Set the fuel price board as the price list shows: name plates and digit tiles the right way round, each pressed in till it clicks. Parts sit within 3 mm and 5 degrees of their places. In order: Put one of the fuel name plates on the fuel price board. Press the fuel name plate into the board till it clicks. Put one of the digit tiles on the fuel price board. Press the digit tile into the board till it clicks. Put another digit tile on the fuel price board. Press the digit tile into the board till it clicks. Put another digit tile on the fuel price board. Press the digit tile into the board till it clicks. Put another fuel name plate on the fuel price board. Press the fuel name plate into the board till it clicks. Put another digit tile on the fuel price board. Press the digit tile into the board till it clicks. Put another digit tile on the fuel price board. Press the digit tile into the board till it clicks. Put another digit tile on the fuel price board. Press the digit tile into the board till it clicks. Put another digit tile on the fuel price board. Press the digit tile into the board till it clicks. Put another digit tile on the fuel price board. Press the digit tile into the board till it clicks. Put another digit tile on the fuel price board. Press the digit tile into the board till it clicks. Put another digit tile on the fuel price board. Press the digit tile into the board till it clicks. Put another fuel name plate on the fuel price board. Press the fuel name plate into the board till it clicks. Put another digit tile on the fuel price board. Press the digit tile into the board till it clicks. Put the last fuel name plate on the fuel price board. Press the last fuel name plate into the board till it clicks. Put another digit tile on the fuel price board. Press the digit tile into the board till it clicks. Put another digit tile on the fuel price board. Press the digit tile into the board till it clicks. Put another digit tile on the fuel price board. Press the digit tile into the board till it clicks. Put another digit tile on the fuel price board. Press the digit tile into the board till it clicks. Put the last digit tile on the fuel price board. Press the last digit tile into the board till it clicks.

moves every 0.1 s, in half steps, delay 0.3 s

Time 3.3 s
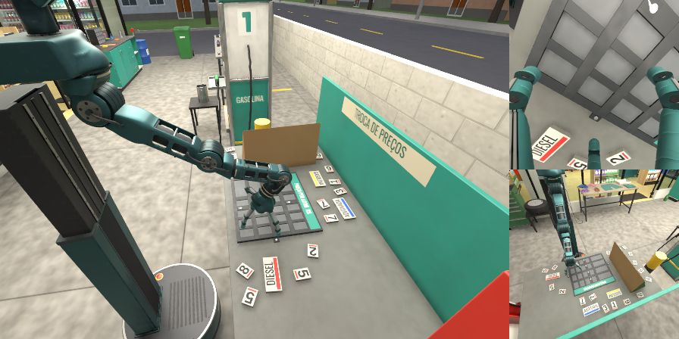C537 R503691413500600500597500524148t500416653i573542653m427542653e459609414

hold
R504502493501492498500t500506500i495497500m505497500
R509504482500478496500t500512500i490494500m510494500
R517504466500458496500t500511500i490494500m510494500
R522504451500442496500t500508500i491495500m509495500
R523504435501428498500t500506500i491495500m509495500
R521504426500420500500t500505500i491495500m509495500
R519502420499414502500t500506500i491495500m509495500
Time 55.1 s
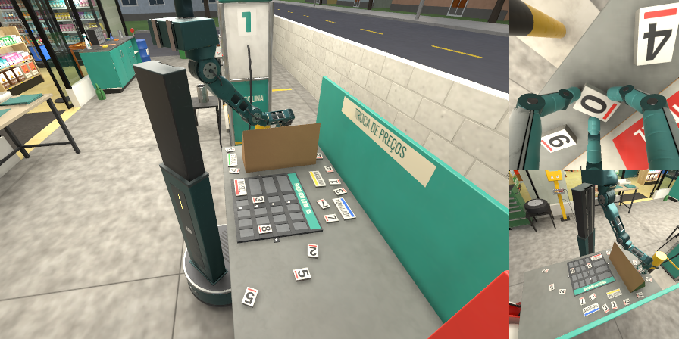C537 R538702586500600500534500406043t500471652i525514652m473516652e492626533

hold
hold
R500500500
R502498499
R506492499500498500500
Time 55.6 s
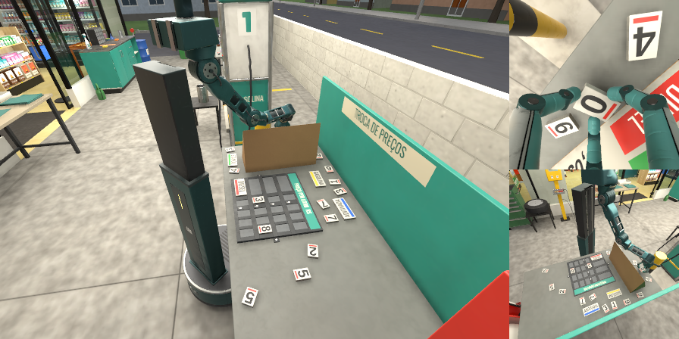C537 R538695586501600500534500406043t500471652i525514652m473516652e490628532

R511482499502498499500
R519472497503496496500
R524464494502496495500
R528458493501496493500
R529454491501496493500
R532450487502494492500i492496497m508497497
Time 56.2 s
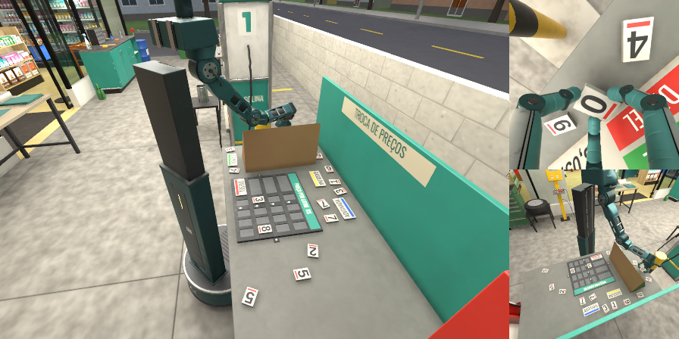C537 R540692586501600501536500407043t500471652i525514652m473516652e491627532

R532448484502494492500i492496497m508497497
R531448483502494492500i492496497m508497497
R532446480500496491500i492496497m508497498
R535444476501496490500i492496497m508497498
R534442474500496488500i492496497m508497498
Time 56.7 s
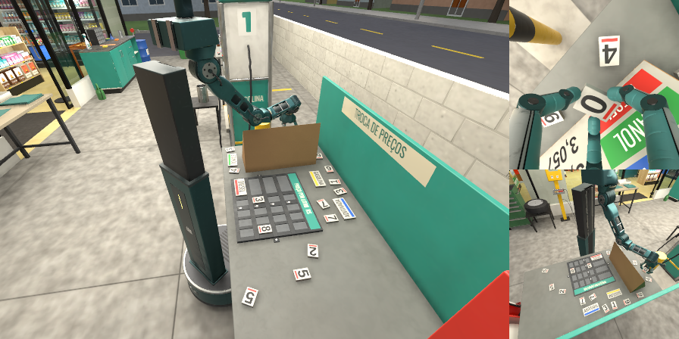C537 R548680583508600503540499408043t500471652i525514652m473516652e494626531

R534440470500496488500i492497498m508497498
R533440465498498488500i492497498m508497498
R534440458498500488500i492497498m508497498
R534438454499500487500i492496497m508497498
R534436447498502485500i492496497m508498498
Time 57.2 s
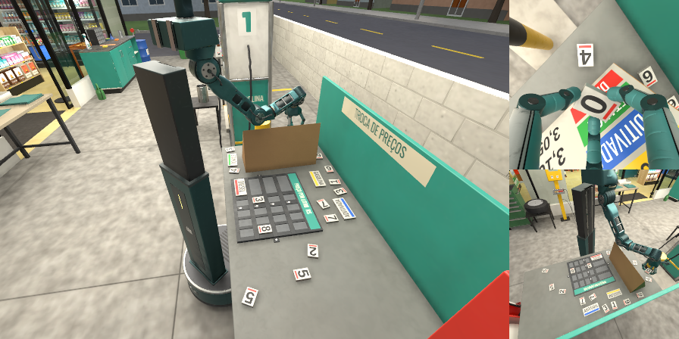C537 R557666577518598504543496410043t500471652i525514652m472516652e498624529

R534436442498504485500i492497497m508498498
R535438435497506483500i492497497m508498497
R532438430497508483500i492497497m508498497
R526444428497510483500m508498498
R522452433498512485500i492497497m508498498
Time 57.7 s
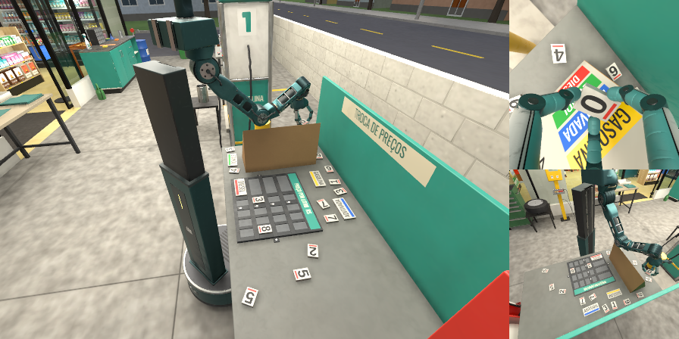C537 R566650564530595503542490410043t500471652i525514652m472516652e502623524

R517462440498514488500i492497497m508498498
R516468446498514488500i492497497m508498498
R512468439501518486500i492497497m508498498
R511468425504526482500i492497497m508498498
R507468405508540477500i492497497m508498498
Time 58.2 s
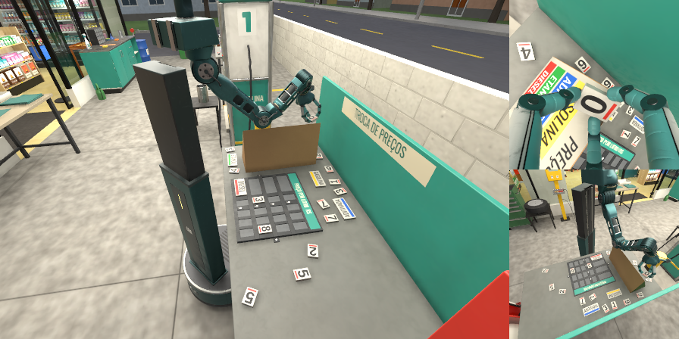C537 R573636547543590499531484406043t500471652i525514652m472516652e504622518

R503472393512554473500i492497498m508498498
R492486406521560472500i492497498m508498498
R484502434527558474500i492497498m508498498
R479514462528548480500i491497497m508498498
R477518479525540484500i491497497m508498498
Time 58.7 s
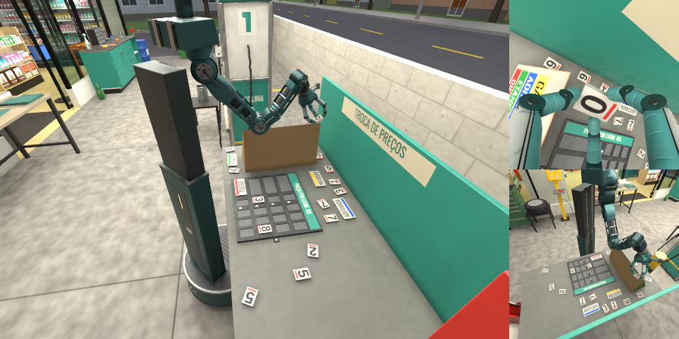C537 R576628526556582489500486401043t500471652i525514652m472516652e500628509

R476520490524534486500i491497497m508498498
R472522495525530488500i491497497m509498498
R462526498533530489500i491497497m509498498
R450534500539534488500t500504498i491497497m508498498
R427546497548538492500i491497497m508498498
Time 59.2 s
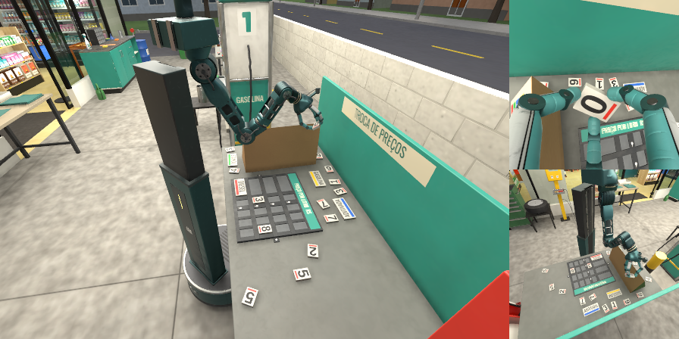C537 R571630515563575482460512409043t500471652i525514652m472516652e483638505

R406558488552538499500i491497497m508498498
R402566467543532511500t500504499i491497497m508498498
R410570449529524523500i491497497m508498498
R420572439515518531500i491497497m509498498
R426574433505514534500i491497497m508498498
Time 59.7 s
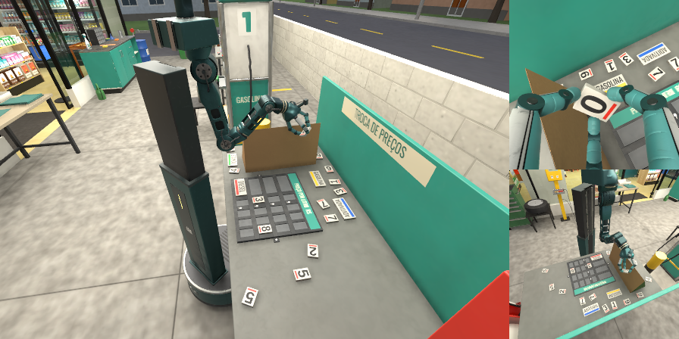C537 R555641514564576491437545436043t500471652i525514652m472516652e456646503

R427574431499510535500i491497497m509498498
R426574429496510534500i491497497m509498498
R426570424497512531500i491497497m509498498
R427566422499514530500i491497497m509498498
R427562417501516527500i491497497m509498498
